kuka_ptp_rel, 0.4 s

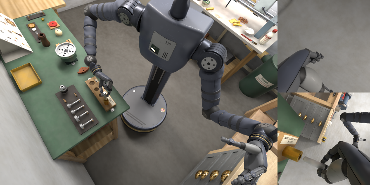R joints -9 65 -30 118 -43 30 3, 386 -156 139, 79 51 -34, -54 84 1, 4, tips 15 33 124, 16 60 125, 7 45 62, -10 42 56, -22 41 51. L joints 10 30 53 120 90 -68 51, 443 418 512, 53 -84 4, -82 -53 -23, 96, tips 15 12 123, 21 -106 124, 4 -106 125, -13 -107 122, -28 -104 102. Torso joints 801. Base. Camera 657 160 962, -44 -18 -88, -56 82 12

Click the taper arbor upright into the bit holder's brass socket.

R: PTP_REL {A1 0.04, A2 -2.16, A3 -0.72, A4 -2.57, A5 -0.54, A6 1.21, A7 -1.65}
R: GRIP(0.0)
